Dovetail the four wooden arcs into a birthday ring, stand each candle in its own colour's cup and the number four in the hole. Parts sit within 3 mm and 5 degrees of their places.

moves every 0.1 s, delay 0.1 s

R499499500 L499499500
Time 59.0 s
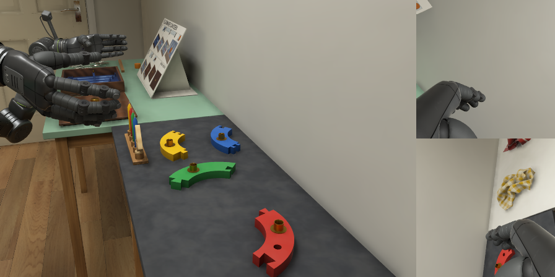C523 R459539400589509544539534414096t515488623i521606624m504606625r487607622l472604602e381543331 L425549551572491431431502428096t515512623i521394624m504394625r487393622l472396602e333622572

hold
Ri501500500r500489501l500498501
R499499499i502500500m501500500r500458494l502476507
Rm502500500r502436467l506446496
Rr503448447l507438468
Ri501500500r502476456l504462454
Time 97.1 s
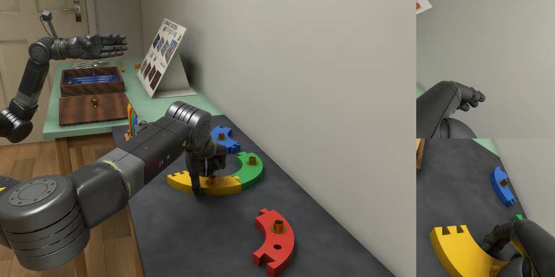C523 R496613451505600507527492596055t514511624i524581625m507582625r490542560l478540554e446577360 L425549551572491431431502428096t515512623i521394624m504394625r487393622l472396602e333622572

Rr500500502l500500502
Rr500500502
Ri500502500m500501500
R499496500t500497500i500504500m500504500r500499501l501500502
R499492500
R500487502500502500500r500499501
R500482506500503500500
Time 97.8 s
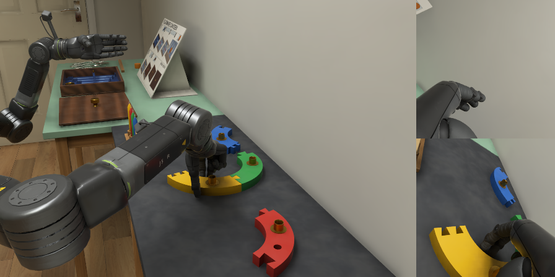C523 R496612451504600507527492596060t515509624i524584625m507584625r490541565l479539559e446577360 L425549551572491431431502428096t515512623i521394624m504394625r487393622l472396602e333622572

R501480513501506501500
R502481521502510501500
R504486529503515502500
R505491537503518502500
R506495542503520503500
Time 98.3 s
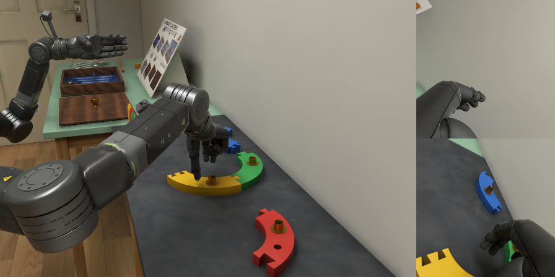C523 R498604458504600509539490592062t515508624i524585625m507585625r490540566l479539559e448573365 L425549551572491431431502428096t515512623i521394624m504394625r487393622l472396602e333622572

R506497544503521502500e510486534
R506498544504522503500e509485537
R505497545504522502500
R506497544504522503500
R506498544504522502500
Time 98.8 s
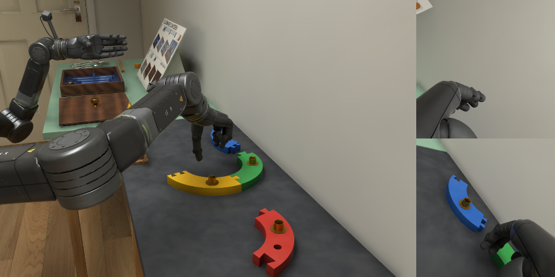C523 R501603479503599513568489573062t515508624i524585625m507585625r490540566l479539559e453567382 L425549551572491431431501428096t515512623i521394624m504394625r487393622l472396602e333622572

R506498544504523503500
R506498544504522502500
R506498544504522503500
R506499543503522502500e493494558
R505499542503522503500
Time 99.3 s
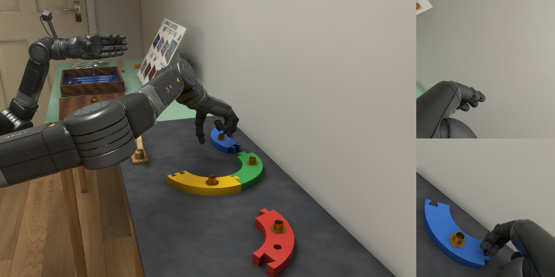C523 R505602500504598518589489544062t515508624i524585625m507585625r490540566l479539559e455563405 L425549551572491431431502428096t515512623i521394624m504394625r487393622l472396602e333622572

R505499540503520502500
R504502533503517502500
R503504525502513501500
R502503515502509500500
R501503508501505500500
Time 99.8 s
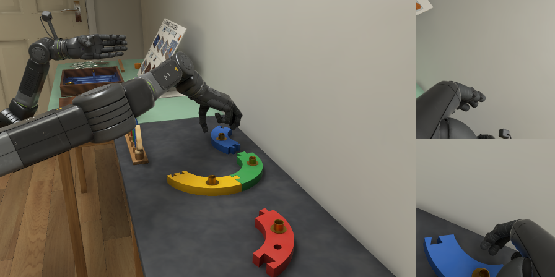C523 R508603518505598521599492514062t515508624i524585625m507585625r490540566l479539559e450563430 L425549551572491431431501428096t515512623i521394624m504394625r487393622l472396602e333622572

R501502502
R500501500
hold
hold
hold
hold
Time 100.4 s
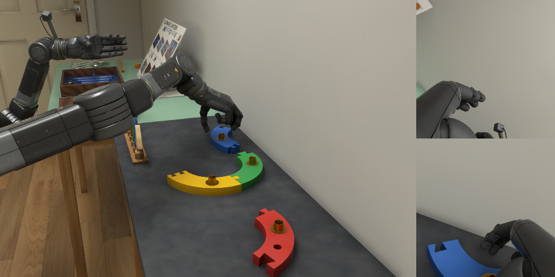C523 R508605520506598521599492510062t515508624i524585625m507585625r490540566l479539559e449564434 L425549551572491431431502428096t515512623i521394624m504394625r487393622l472396602e333622572

hold
R500498497
hold
hold
R499499498
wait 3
R499501499
R499504499
